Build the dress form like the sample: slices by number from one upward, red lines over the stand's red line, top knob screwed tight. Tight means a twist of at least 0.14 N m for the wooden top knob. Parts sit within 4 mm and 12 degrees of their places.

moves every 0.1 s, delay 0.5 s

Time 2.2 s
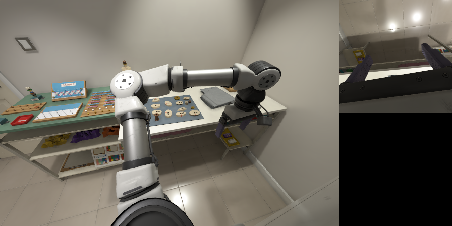C541 R564594322500600500406500466110e475547321 E481541

hold
R500497500
R500490500e500491500
R500482500e500482500
R500477499e500477500
R500476500e500477500
R500477500e500477500
R500482500e500479501
R500491500e500487501
R500498500
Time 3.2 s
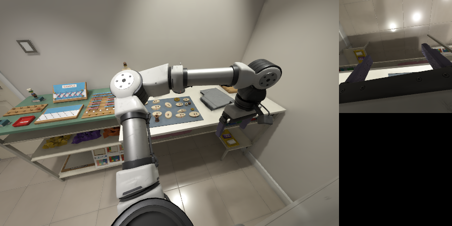C541 R564594322500600500406500466110e475548321 E481541

hold
hold
hold
hold
B501499500
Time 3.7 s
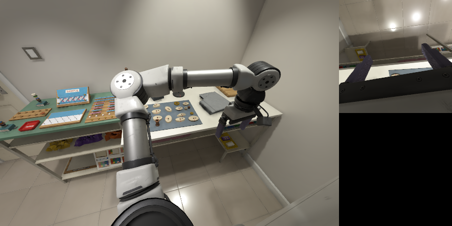C541 R564595322500600500406500466110e475547321 E481541

B504495500
B509491500
B514487500
B518483500
B521479500
B524475500
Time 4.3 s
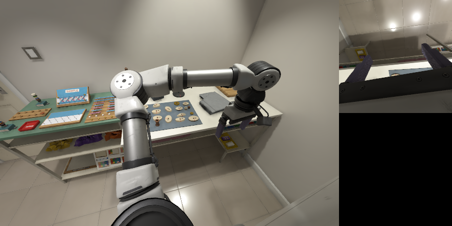C541 R564595322500600500406500466110e475547321 E481541

B527471500
B531468500
B534466500
B537463500
B539461500
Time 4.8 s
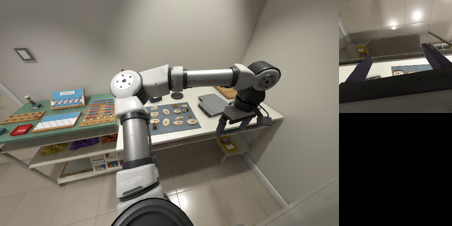C541 R564595322500600500406500466110e474547319 E481541

B540459500
B541458500
B542457500
B543456500
B544456500
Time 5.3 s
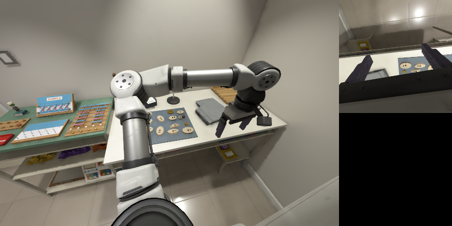C541 R564595322500600500406500466110e473547318 E481541

B544456500
B543457500
B541458500
B540459500
B538461500
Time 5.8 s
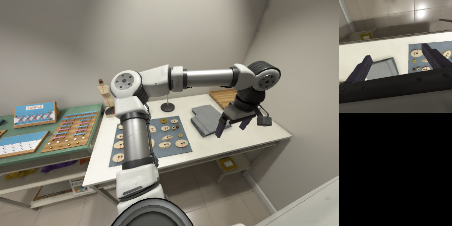C541 R564595322500600500406500466110e473547318 E481541

B536463500
B534466500
B531469500
B528472500
B524475500
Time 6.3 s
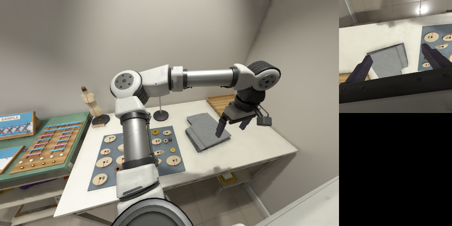C541 R564595322500600500406500466110e473547318 E481541

B521479500
B517483500
B513487500
B509491500
hold
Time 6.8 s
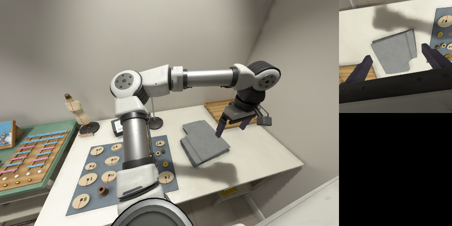C541 R564595322500600500406500466110e474547319 E481541

hold
hold
hold
hold
E502500
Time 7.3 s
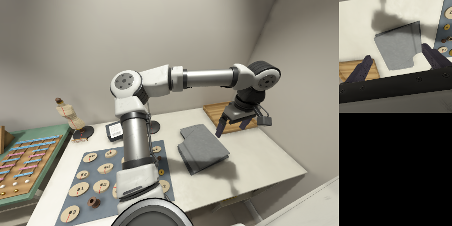C541 R564595322500600500406500466110e474547320 E481541

E519500
E548499
E578498
E595498
E590498
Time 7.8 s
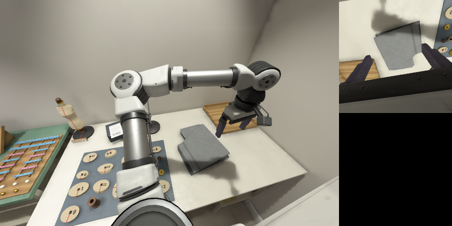C541 R564595322500600500406500466110e475547321 E481541

E565499
hold
hold
hold
hold
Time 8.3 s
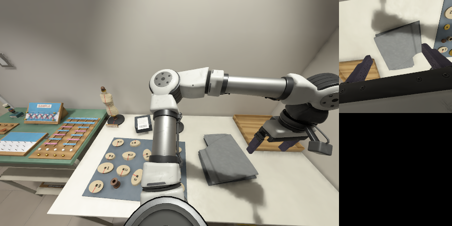C541 R591595298500600500400500497110e506547325 E499540

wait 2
R495502501499499500460e495506504
R487504502497497500460e489513508
R476508505496493500460e475515511
R465512507495491500500e462515511
R457515508494490501460e452516510
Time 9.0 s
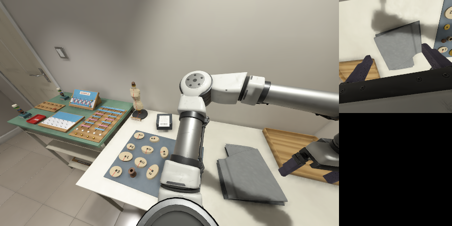C541 R602595282500600500401500515110e523547323 E509540

R454517508493489501460e445518507
R452517509493488500471
R452517509493489500500
R452517509493489500500
R452517510493489499500
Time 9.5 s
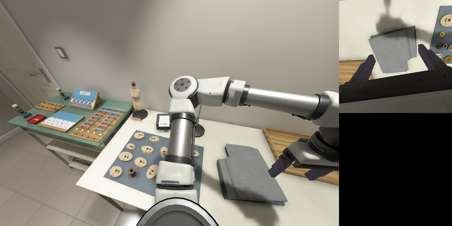C541 R593598283500600494400501506089e513553327 E509540

R452517510493489499500
R452517509493489499500
R453517509494489499500
R453517509494489499500
R453517510494489498500
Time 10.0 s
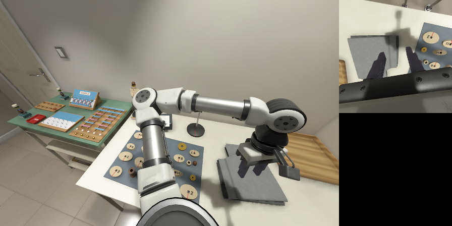C541 R567607288503598482401501485045e481565327 E509540

R453516510494489498500e449528446
R453516510494489498500
R453517510494489498500
R453517510495489497500e469518438
R453517510495490497500e475509440
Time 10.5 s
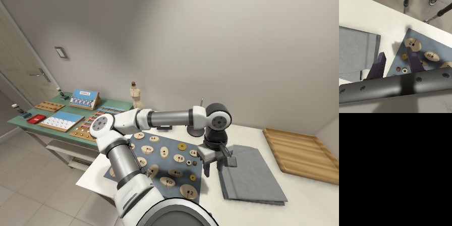C541 R541617293512595471407501464045e446582311 E509540

R453516510495490497500e480496443
R453516510495489497500e486497448
R453517510495489497500e489494452
R453517510495489496500e494493460
R453516510495489496500e497499467
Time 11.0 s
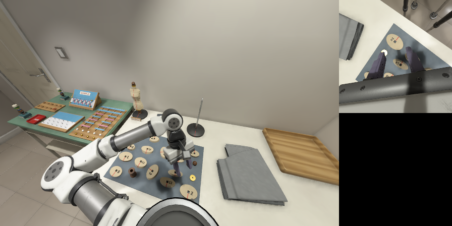C541 R515626298524590464416501445045e424597279 E509540

R453517510496489496500e499503472
R453517510496489496500e499494479
R453516510496489495500e499492483
R454516510496489495500
R456516510496489495500
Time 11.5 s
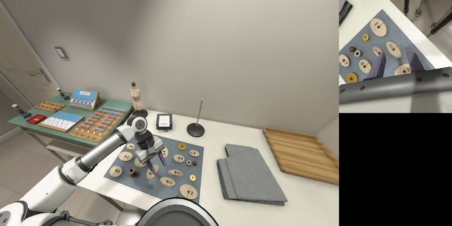C541 R489635303539584462429501429045e416596251 E509540

R462514508497489495500
R469511507498491496500
R479508505498494497500e500500500
R488505503499496498500e499494501
R494502502
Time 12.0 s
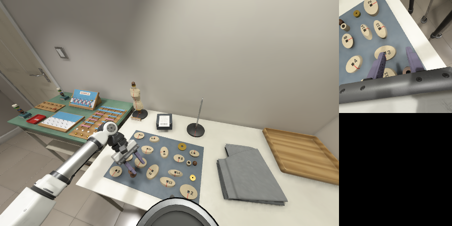C541 R464644308554576465446500416045e416596240 E509540

R498500501500499500500
hold
hold
R504504499
R509510498
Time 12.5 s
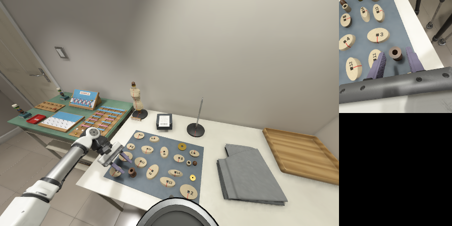C541 R449650311565570471459500409045e416598239 E509540

R513518497
R515524496
R511522497
R505516498
R501508499
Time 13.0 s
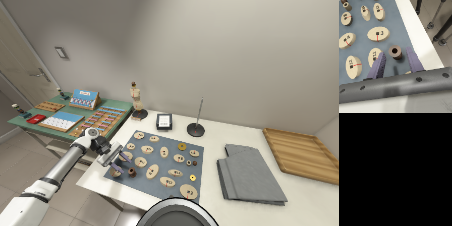C541 R449650311565570472460500409045e416598239 E509540

hold
hold
hold
R500499500499500500460
R500500500499500500460
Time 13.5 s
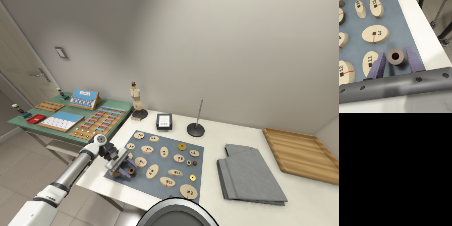C541 R454660309565570471459500409045e417603238 E509540

R500500500500500500460
R500500500500500500460
R500500500500500500490
R500500500500500500490
R500496500500500500490
R500490500
R503483502
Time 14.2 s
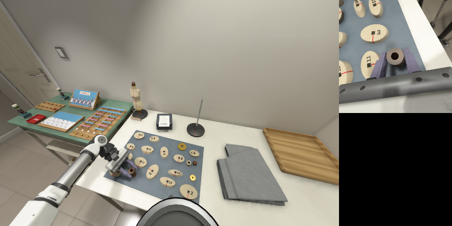C541 R455661309565570471460500409033e417604238 E509540

R507477505500499500500
R515473512500498500500
R526472521500498500500
R534472527500498500500
R536472529500497500500
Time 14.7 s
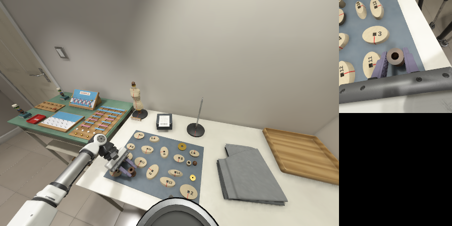C541 R455658309565570471460500409033e417603238 E509540

R536471529
R535470529500498499500e502485533
R535470528500498499500
R535469528501497500500
R534469528
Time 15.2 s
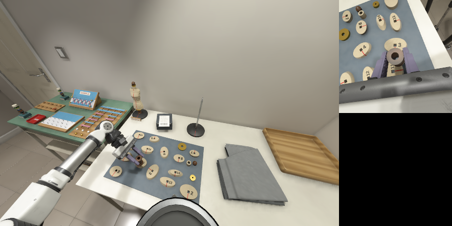C541 R467644319565571473463499407033e416597245 E509540

R534468528500498499500
R534468528500498499500
R534468528500498500500
R534467527500498500500
R533467527500498499500e517479532
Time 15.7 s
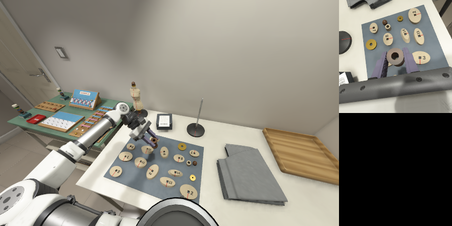C541 R486627335566571476466500406033e418590263 E509540

R533468528500497499500
R534467528
R534468527501498500500
R534468528501498500500
R534469528500497500500
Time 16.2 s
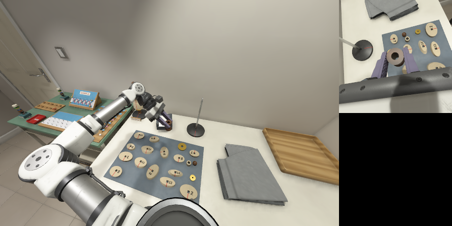C541 R504609351567571478469499405033e424581282 E509540

R535470529500497500500
R536473530500497500500
R538476531501497500500
R539483532501496500500e539486525
R539492533500495500500e540491523
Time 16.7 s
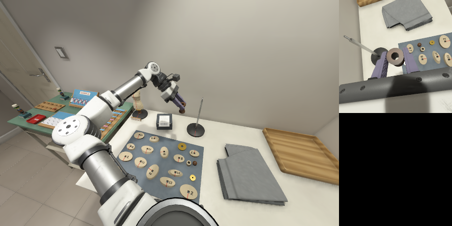C541 R523592366568571480473499404033e437570300 E509540

R536503530500495499500e535499520
R529514525501496500500
R521515518501496500500
R513508511
R507502507
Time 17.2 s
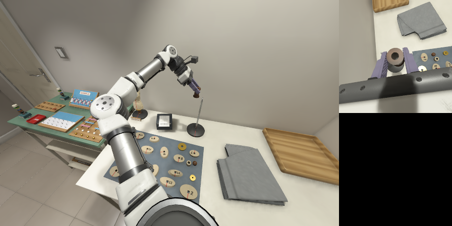C541 R543579383569571484479499402033e457562315 E509540

hold
hold
hold
hold
hold
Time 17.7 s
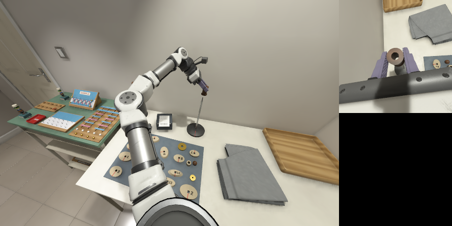C541 R555583393570571489484500401033e471562323 E509540

R498505498
R496511496
R496516497
R498518499
R500519499
R500520500
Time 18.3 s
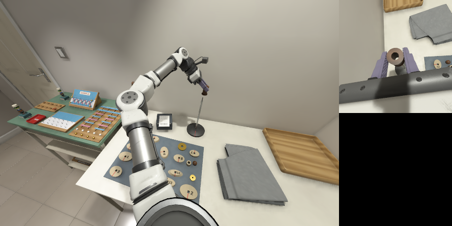C541 R556583394570571489484500401033e472562324 E509540

R500522500
R500526500
R500535500
R500543500
R501546500
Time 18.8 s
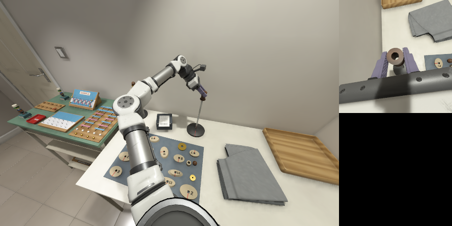C541 R554593392570571489484500401033e468567323 E509540

R501548500e496520499
R501548500
R501548500
R501548500
R501548500
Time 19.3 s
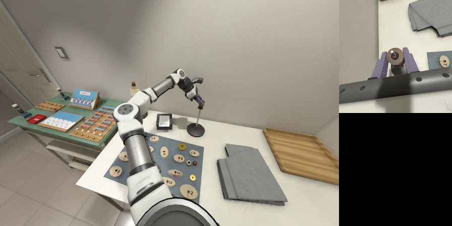C541 R554611393570571489484500401033e466575323 E509540

R501547500
R500544500
R500535500
R500524500
R500515500
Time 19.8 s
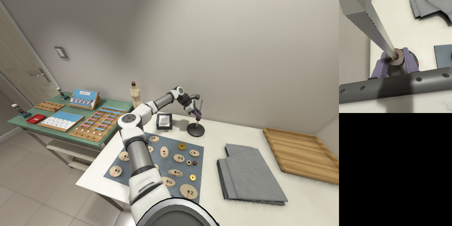C541 R554637392570570489484500401033e465588323 E509540

R500510500
hold
hold
R500501500500500500535
hold
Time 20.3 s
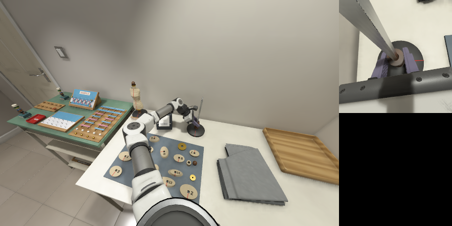C541 R554655392570571489484499401033e467599323 E509540

hold
hold
hold
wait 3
R499499500
R496495501
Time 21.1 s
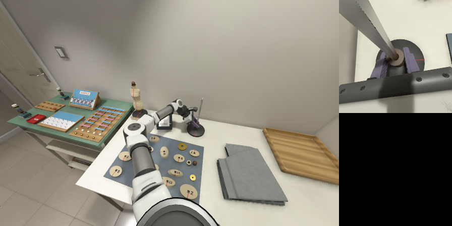C541 R554657392570571489484500401042e467600323 E509540

R492490502
R486482503
R480477502
R477482496
R476491487
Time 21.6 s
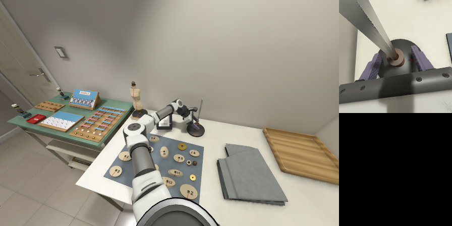C541 R554657392570571489484500401068e467600323 E509540

R474502475e468496480
R472509465
R472511459500500500500
R473510457
R474509457
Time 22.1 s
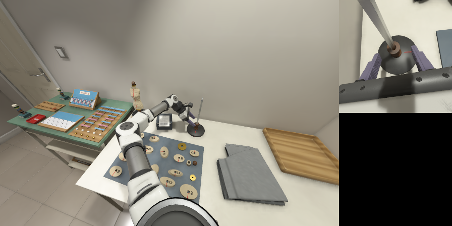C541 R545648391570571489485500401068e461596321 E509540

R475508458
R478507464
R482506471
R488504480
R492503488
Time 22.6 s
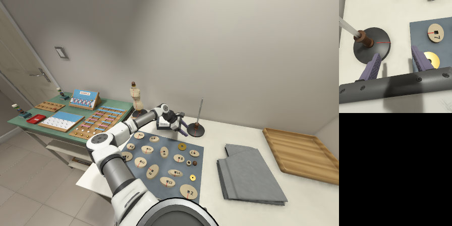C541 R530653371570571489485500401068e442596306 E509540

R496502495
hold
hold
hold
R503504500
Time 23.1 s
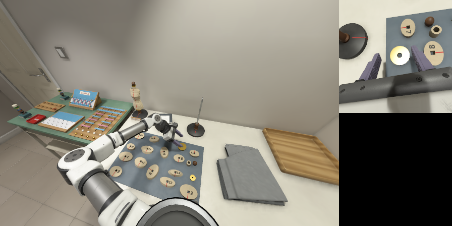C541 R521656355570571489485500401068e429597290 E509540

R506510499
R509518499
R510524499
R507521499
R504514499
R501507499
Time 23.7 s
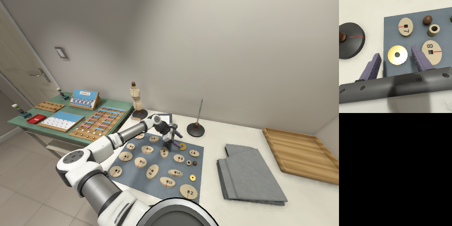C541 R521658355570571489485500401068e429598289 E509540

R500503500
hold
hold
R500499500500500500460
R500499500500500500460
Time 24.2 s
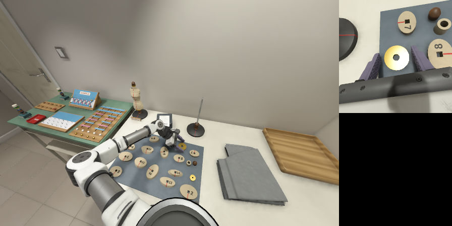C541 R525667354570571489485500401068e431603291 E509540

R500500500500500500460
hold
R500500500500500500460
R500500500500500500490
R500499500500500500490
R500494500500500500490
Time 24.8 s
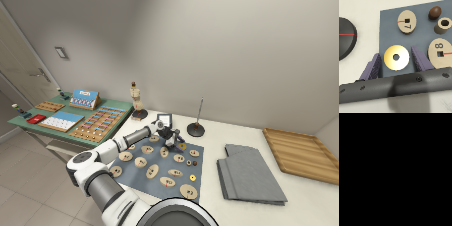C541 R524668354570571489485500401068e431603291 E509540

R500485501
R502473504
R505463508e501477508
R510456514
R513453518
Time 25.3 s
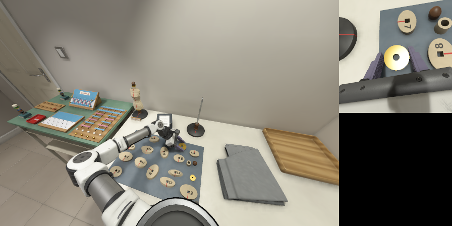C541 R524667354570571489485500401055e431603291 E509540

R514451519
R514450519
R514450519
R514451518
R513451518
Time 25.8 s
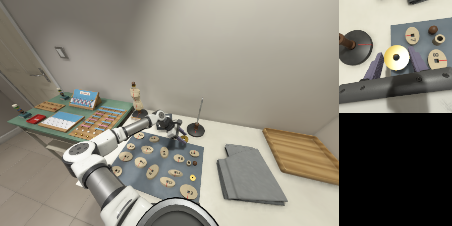C541 R527649359570571489485500401055e432594294 E509540

R513450518
R514450518e519474515
R514451518e521474515
R515451519e523476515
R516453520e526479516
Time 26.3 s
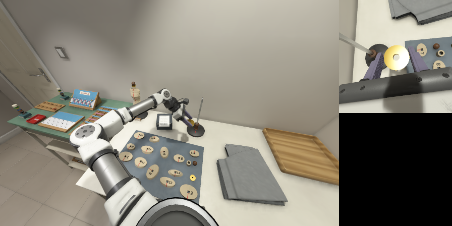C541 R535623369570571489485500401055e438582303 E509540

R516459520e528481516
R516469520e528486515
R516485518e524493513
R514503516
R511516514
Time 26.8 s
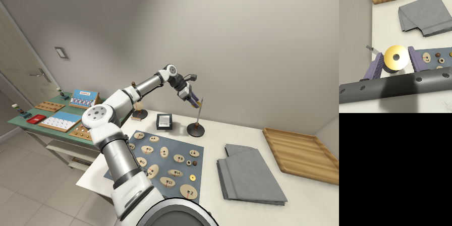C541 R543596379570571489484500401055e449569312 E509540

R509521511
R507513508
R505503506
R503498503
R501499501
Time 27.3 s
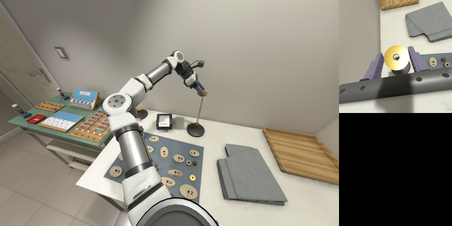C541 R551587389570571489484500401055e463563319 E509540

hold
hold
R500504500
R500510500
R500515500
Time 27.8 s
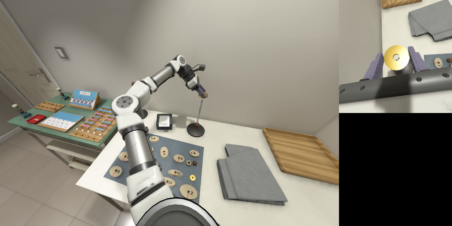C541 R554591392570571489485500401055e467566322 E509540

R500517500
R500517500
R500518500
R499523500
R499528500
R500535500
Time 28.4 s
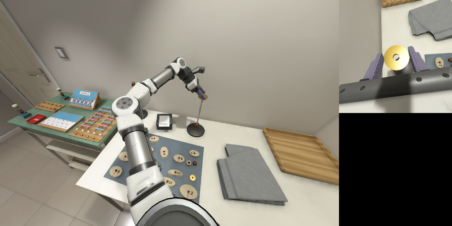C541 R554595392570571489485500401055e467568323 E509540

R500541500
R500543500e497518499
R499543500
R500543500
R500543500
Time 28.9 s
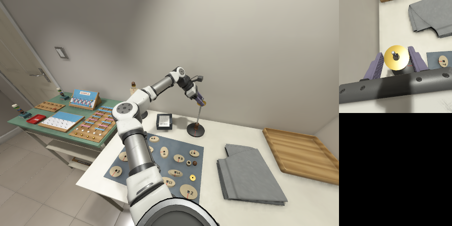C541 R554607392570571489485500401055e465574323 E509540

R500542499
R500538500
R500529500
R500520500
R499512500
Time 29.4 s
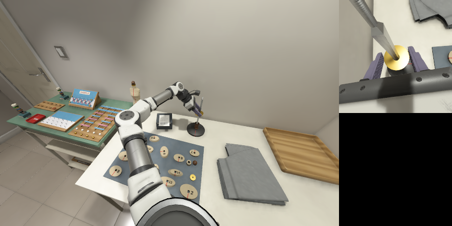C541 R554629393570570489485500401055e464584323 E509540

R499508500
R500504500
hold
hold
R500501500500500500513
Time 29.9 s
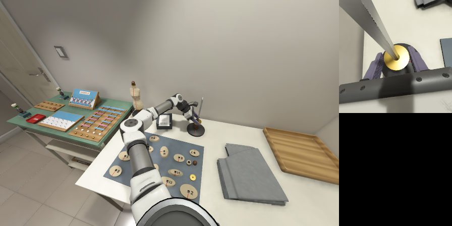C541 R554648392570571489485500401055e465594323 E509540

hold
hold
hold
hold
hold
R497497500
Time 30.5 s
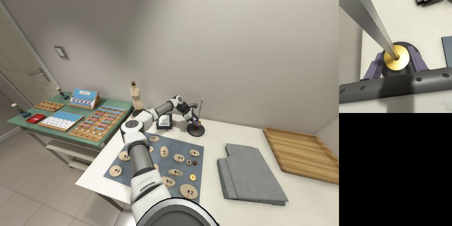C541 R554650392570571489485500401055e466596323 E509540

R494492501
R488485502
R481478502
R473478499
R464485491
R457495484500501500500
R452502479
